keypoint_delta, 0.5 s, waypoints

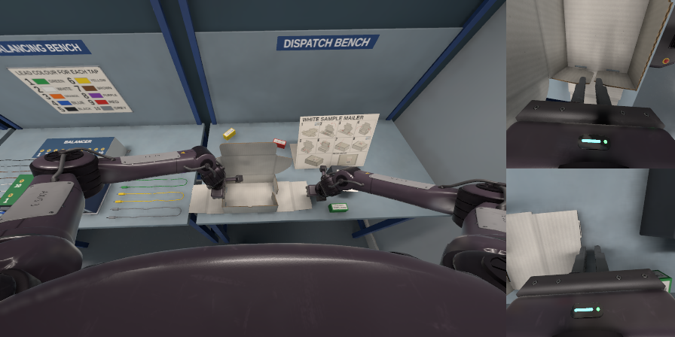R 291 771 333, 0 97 26, 100 -1 2, 15. L -142 710 324, -1 99 17, 1 17 -99, 18. Base. Camera 792, 0 85 53, 100 0 0

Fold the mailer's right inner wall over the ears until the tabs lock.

R513472500427478499433502500 L498514498500501494500500503
